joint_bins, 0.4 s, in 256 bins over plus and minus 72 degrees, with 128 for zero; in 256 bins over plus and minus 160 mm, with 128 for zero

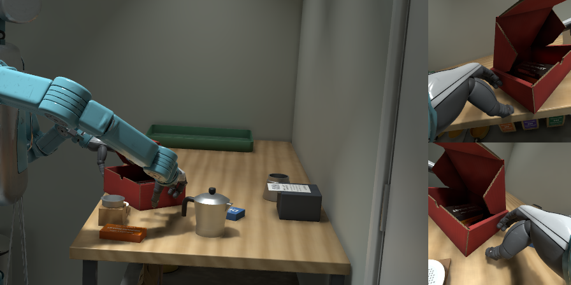R joints 100 53 -126 80 -4 37 109, 529 -228 39, -15 49 -86, 72 65 24, 56, tips 15 11 124, 20 80 125, 4 83 126. L joints 20 21 -50 132 -10 -75 70, 420 17 39, 25 -44 -86, -97 -9 -24, 56, tips 15 -10 125, 20 -79 125, 4 -83 125. Torso joints 289. Base. Camera 297 -1983 548, 20 96 -19, 98 -19 6

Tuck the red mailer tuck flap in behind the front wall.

131 136 126 153 131 93 135 160 128 128 128 129 131 128 128 128 128 141 144 135 119 161 149 118 163 128 128 128 129 126 127 128 128 128 128 128 128 128
